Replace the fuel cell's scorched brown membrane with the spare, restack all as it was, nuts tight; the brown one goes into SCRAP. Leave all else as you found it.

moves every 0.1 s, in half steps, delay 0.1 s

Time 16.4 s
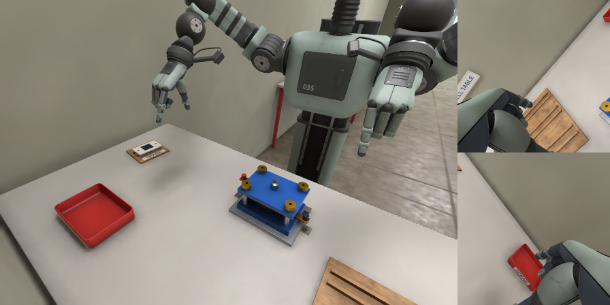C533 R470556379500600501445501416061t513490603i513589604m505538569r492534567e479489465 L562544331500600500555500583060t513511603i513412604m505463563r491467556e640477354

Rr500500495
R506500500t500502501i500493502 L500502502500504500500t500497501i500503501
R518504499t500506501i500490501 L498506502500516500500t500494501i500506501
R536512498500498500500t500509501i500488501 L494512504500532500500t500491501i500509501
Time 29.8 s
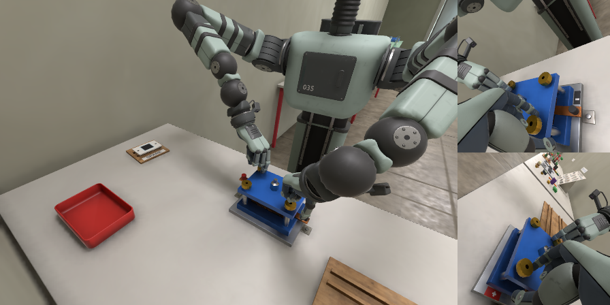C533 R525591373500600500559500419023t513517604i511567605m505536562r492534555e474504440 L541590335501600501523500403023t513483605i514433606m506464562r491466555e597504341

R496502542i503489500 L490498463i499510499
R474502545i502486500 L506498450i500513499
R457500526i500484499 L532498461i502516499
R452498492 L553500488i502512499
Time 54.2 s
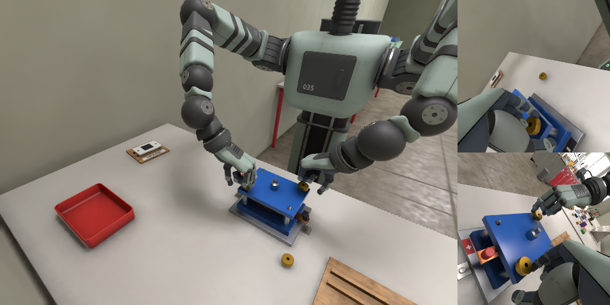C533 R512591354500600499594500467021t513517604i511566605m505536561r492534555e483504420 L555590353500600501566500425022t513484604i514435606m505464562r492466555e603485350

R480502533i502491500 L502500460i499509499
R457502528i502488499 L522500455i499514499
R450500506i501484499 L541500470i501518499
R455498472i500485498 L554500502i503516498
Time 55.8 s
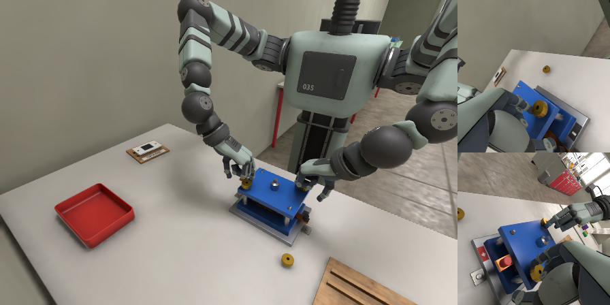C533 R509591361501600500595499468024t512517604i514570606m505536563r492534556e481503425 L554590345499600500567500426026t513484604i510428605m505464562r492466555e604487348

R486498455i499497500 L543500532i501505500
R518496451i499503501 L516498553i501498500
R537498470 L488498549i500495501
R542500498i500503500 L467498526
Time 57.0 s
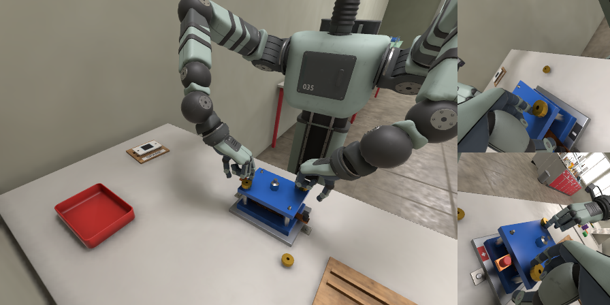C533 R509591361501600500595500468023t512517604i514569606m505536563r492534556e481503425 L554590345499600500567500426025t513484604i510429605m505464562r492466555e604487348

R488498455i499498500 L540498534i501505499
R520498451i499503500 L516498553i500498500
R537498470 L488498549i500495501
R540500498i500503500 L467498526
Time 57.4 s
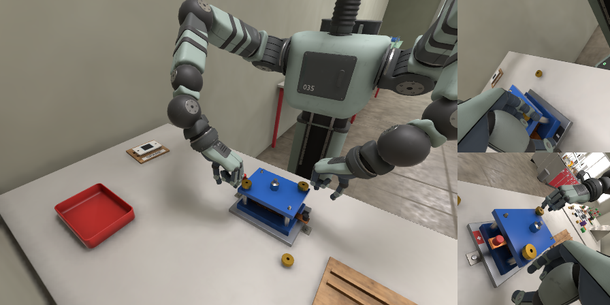C533 R505591353500600500595500467018t512517604i513559605m505536563r492534556e483506420 L561590350500600500567500426019t513484604i513442604m505464562r492466555e606484350

R531498519 L464500502
R519498531 L469500485
R508500536 L479498475i499499500
R500500538 L486498465i498502500
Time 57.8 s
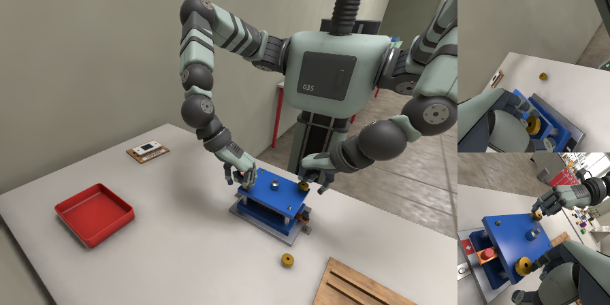C533 R512591354500600499594500467021t512517604i511566605m505536563r492534556e483504420 L555590353500600501566500425022t513484604i515436605m505464562r492466555e603485351

R480502533i502491500 L500500460i498509500
R459502526i502488500 L522500455i499514499
R450500506i501485499 L541502470i501518499
R455498472i499486498 L554500502i502517499
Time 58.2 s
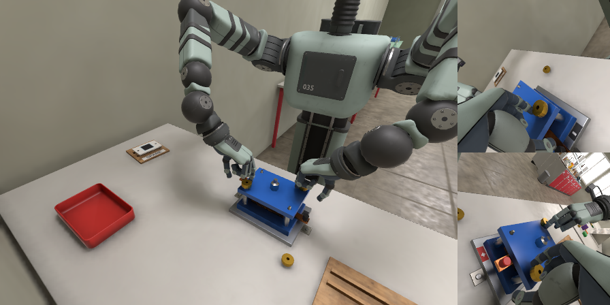C533 R509591361501600500595499468024t512517604i514570606m505536563r492534556e481503425 L554590345499600500567500426025t513484604i510429605m505464562r492466555e604487348

R486498455i499498499 L540498534i501504500
R518496453i499503500 L516498553i500497500
R537498470 L488498549
R540500496i500503501 L467498526i500496500
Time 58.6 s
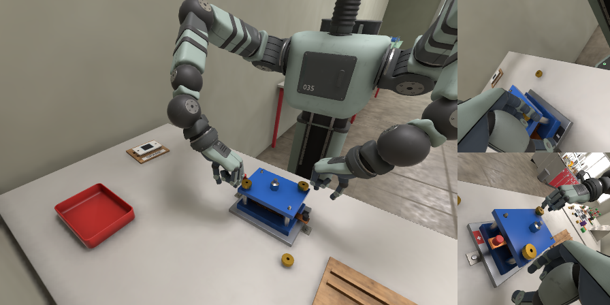C533 R505591353500600500594500467018t512517604i513559605m505536563r492534556e483505420 L561590350500600500567500426019t513484604i513442605m505464562r492466555e606484350

R533500520e496498508 L464500502
R521498531 L469500485
R508498536 L477498475
R498500538 L486498465i498502500
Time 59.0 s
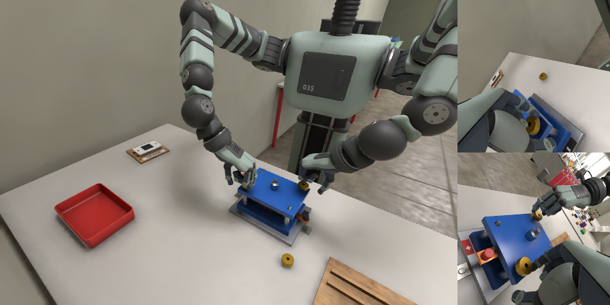C533 R512591354500600499594500467021t512517604i511566606m505536563r492534556e483504421 L555590353500600501566500425021t513484604i515436605m505464562r492466555e603485351

R480502533i502491499 L502500460i498508500
R459502526i502488499 L522500455i499513500
R450500506i501485499 L541500470i501518499
R457496472i499487498 L554500502i502517499
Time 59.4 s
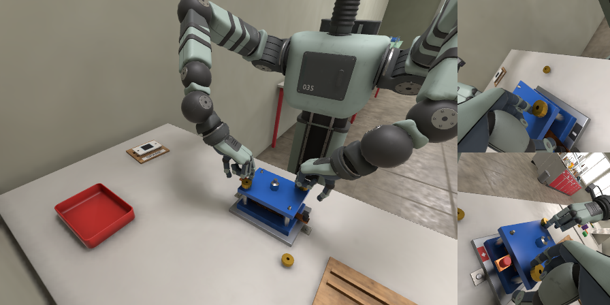C533 R509591361501600500595500468023t512517604i514568606m505536563r492534556e481503426 L554590345499600500567500426026t513484604i510428605m505464562r492466555e604487348

R488498455i499498500 L543498532i501506499
R518498451i499503501 L516498553i500498500
R537498470i499505501 L488500549i500495501
R540498498 L467498526
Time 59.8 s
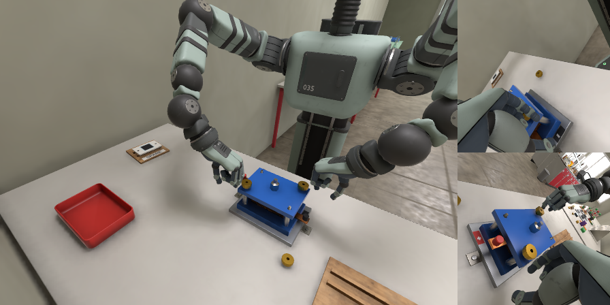C533 R505591353500600500595500467018t512517604i513559605m505536563r492534556e483506420 L561590350500600500567500426018t513484604i513442605m505464562r492466555e606484350

R531498519 L462498502
R519500531 L469498485
R511500531 L481498481
Ri502496500 L489500483
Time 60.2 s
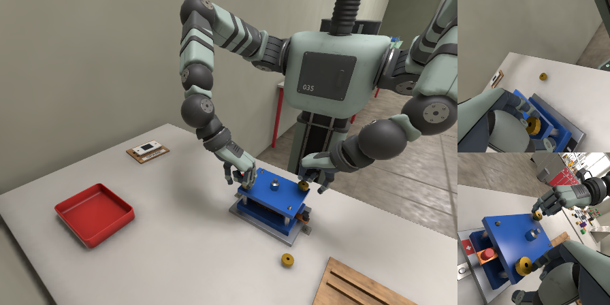C533 R512591354500600499594500467022t512517604i511566606m505536563r492534556e483504420 L555590353500600501566500425021t513484604i514436606m505464562r492466555e602485351

Ri502492500 Li498507499
Ri502490499 L500500492498498500500i499510499
Ri502488499 Li499511498
Ri502486499 Li500513498
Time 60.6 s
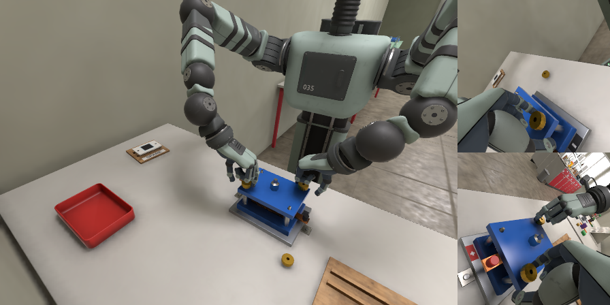C533 R513591356500600499594500467024t512517604i511570606m505536563r492534556e483503422 L553590351500600501566501425024t513484604i513430606m505464562r492466555e602486351

Ri502485498 Li500515498
Ri502484498 Li500516498
Ri503483498 Li501517498
Ri503482498 Li502518498
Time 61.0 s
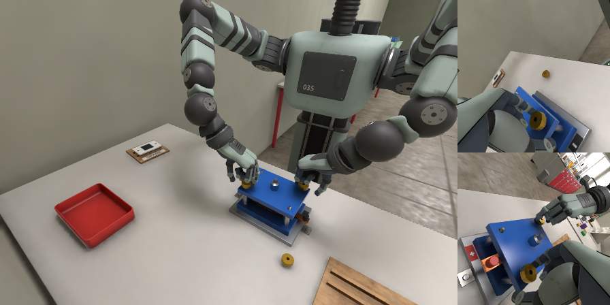C533 R513591356500600499594499467023t512516604i512568605m505536563r492534556e483503422 L553590351500600500567500425024t513484604i511431605m505464562r492466555e602486351

Ri503481497 Li502519498
Ri502480497 Li502520497
Ri502480496 Li502521497
Ri502479496 Li503522496
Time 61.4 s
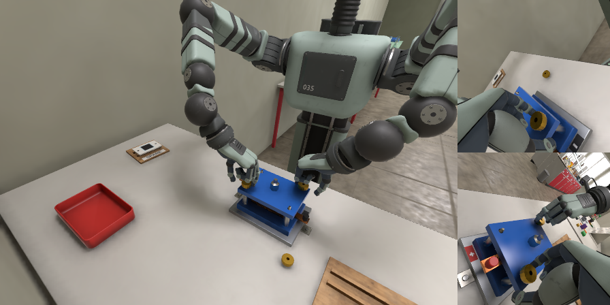C533 R513591356500600499595499467023t512516604i513567606m505536563r492534556e483503422 L553590351500600500567501425024t513484604i511432605m505464562r492466555e602486351

Ri502478496 Li503522496
Li503523495
Ri502477495 Li503524495e510502492
Ri503476495 Li503525495e525506481
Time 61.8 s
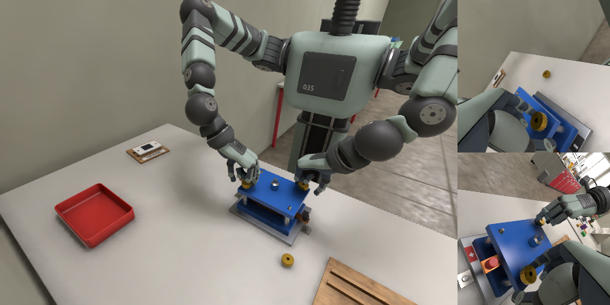C533 R513591356501600499595499468022t512516604i512566606m505536563r492534556e483503421 L553590352499600500566501425023t513484604i512433605m505464562r492466555e602486351

Le539510474
Ri503475494 Li503525494e547514470
L508502492i504526493e550518468
Ri502475493 Le548522468
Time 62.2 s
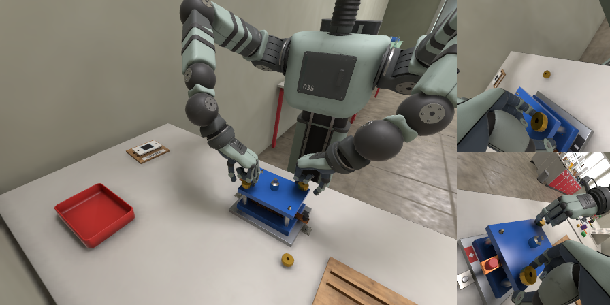C533 R514591356501600499595499468021t512516604i513565606m505536563r492534556e483503421 L553589352499600500567501425023t513484604i512434606m505464562r492466555e608487347

R487502511i503474493e492504510 L507502482i504527493
R483502523e487502519 L505500470
R467500528i503474493e485500523 L516500459i502528492
R447498520i501477493 L534502452i502530491e525508489
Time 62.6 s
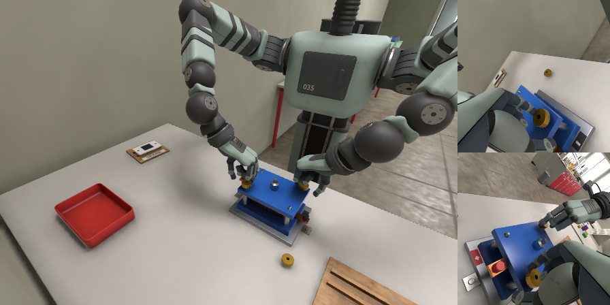C533 R512591360500600500595500468016t512517604i515554604m505536563r492534556e482503423 L552589349499600500567501426023t513484604i513433606m505464562r492466555e614490342

R456498496i499503501 L555504475i504528491e534502492
R471498469i497518506 L558498509i500495502
R496498456i497520506 L536498540i497480507
R522498455 L505498556i497479506
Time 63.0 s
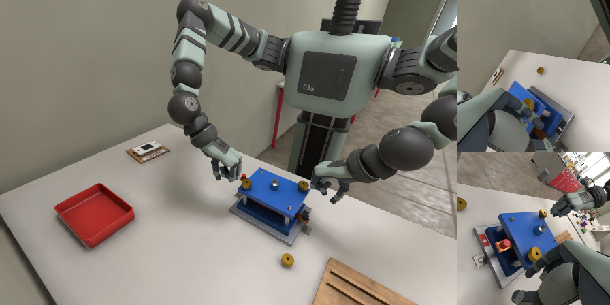C533 R504591356500600500594500467015t512517604i513552604m505536563r492534556e480504424 L562590346500600500567500426011t513484604i515457600m505464562r492466555e620490342

R537498474i500506500 L478498545i499486503
R540500502 L465498520
R531498523 L464500496
R519498533i500501500 L471498485
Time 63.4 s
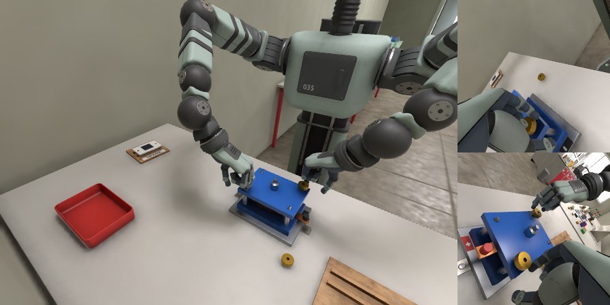C533 R511591353500600500594500467019t512517604i513561605m505536563r492534556e484505419 L557590353500600500567500426020t513484604i513439605m505464562r492466555e618488343

R521500525 L474498491i499499500
R526500509 L472498505498500502500
R520500497500532500500i501494500 L479500511498530500500
R512500497500574500500 L492500508500574500500i499503499
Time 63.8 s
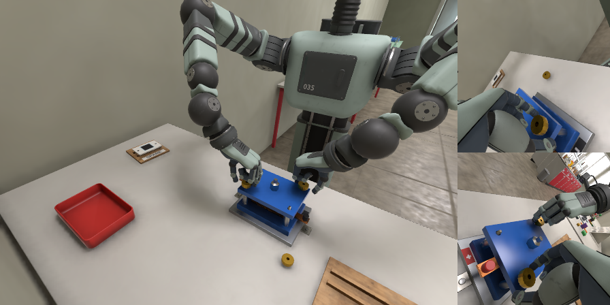C533 R515591355500600500594500465021t512516604i513563605m505536563r492534556e483503421 L551590353500600500565500424021t513484604i513437605m505464562r492466555e614490343

R504498502500600498500i500499500e470504549 L500498504500600500500i500501500
R502498504498608498500 L502496504500608500500
R502498504498610500500 L502498502500608500500
R502498502500610500500 L504498500500608500500
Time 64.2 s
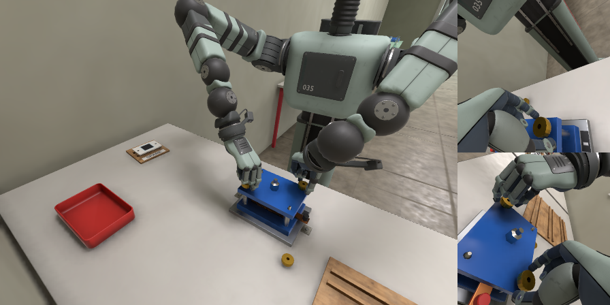C533 R516591356500600500546500411020t512516604i513562605m505536563r492534556e478503429 L551589354500600500498500400021t513484604i513438605m505464562r492466555e598492347

R502498498500604500500e536482454 L504498500500602500500
R502498498500596500500 L502498500500594500500
R502500500498578500500 L502498500500576500500
R502498500498544502500 L502498500500542500500
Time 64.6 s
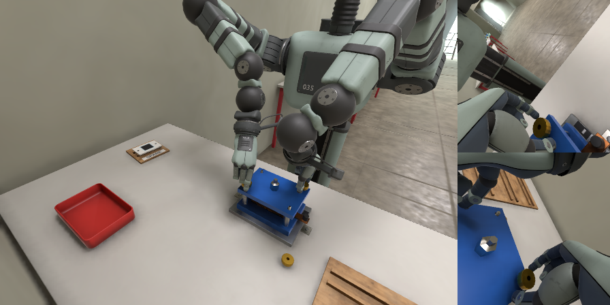C533 R516591356500600500476500403020t512516604i513562605m505536563r492534556e486498421 L551590354500600500432500427021t513484604i513438605m505464562r492466555e579493362

Re511504484
R502498498500502500500
L502500500
hold
